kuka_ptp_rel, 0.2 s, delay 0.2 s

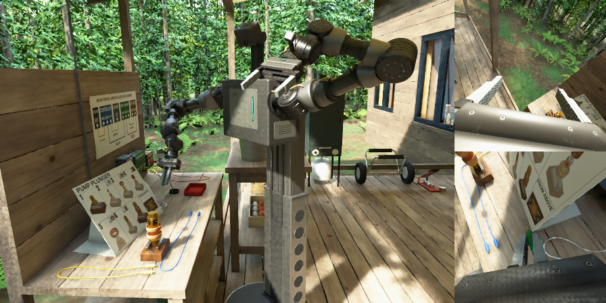R joints 58 71 -95 130 -29 -34 -95, 407 -302 969, 44 32 -84, 60 -80 0, 11. L joints 39 111 13 144 -74 1 -16, 391 472 1437, 86 11 -50, 21 -97 15, 110. Torso joints 886. Base. Camera 937 1187 1471, -50 -83 -23, -85 52 -3

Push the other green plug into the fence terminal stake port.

R: PTP_REL {A1 -3.28, A2 6.42, A3 -0.51, A4 -1.11, A5 5.96, A6 2.85, A7 -1.60}
R: GRIP(0.5)
L: PTP_REL {A1 -0.02, A2 0.06, A3 0.05, A4 0.05, A5 0.03, A6 0.03, A7 0.07}
